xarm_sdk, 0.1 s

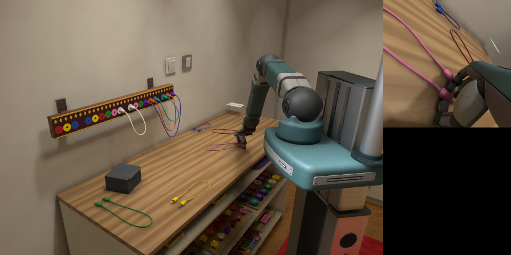R 30 -626 798, -10 -2 -99, 7 -100 1, 11, tips 17 28 106, 18 66 107, 6 44 74. Base. Camera 524 794 1506, -13 -92 -37, -99 14 0
arm.set_servo_cartesian([30.2, -626.0, 798.1, 179.1, 5.9, 4.0])
arm.set_gripper_position(100)
arm.move_thumb(17.5, 28.5, 106.3)
arm.move_index(17.6, 65.8, 107.5)
arm.move_middle(6.3, 43.6, 74.1)
base.move(0.0, 0.0, 0.0)

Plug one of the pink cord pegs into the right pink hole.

arm.set_servo_cartesian([32.6, -625.6, 797.0, 179.2, 5.9, 4.2])
arm.set_gripper_position(57)
arm.move_thumb(17.5, 32.5, 106.3)
arm.move_index(17.6, 61.8, 107.5)
arm.move_middle(6.4, 43.1, 73.8)
